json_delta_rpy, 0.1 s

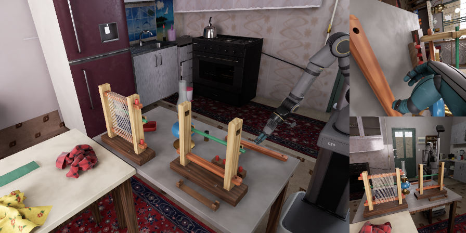R 300 -324 868, 3 -50 -86, 100 7 0, 42, tips 13 12 105, 18 66 105, 3 67 105. Base. Camera 1281 45 1532, -64 -61 -47, -68 73 -4

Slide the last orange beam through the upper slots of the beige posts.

{"arm": {"position": {"x": -0.1, "y": 0.0, "z": -4.0}, "rotation": {"roll": 0.0, "pitch": 0.0, "yaw": -0.5}, "grip": 0.55}}
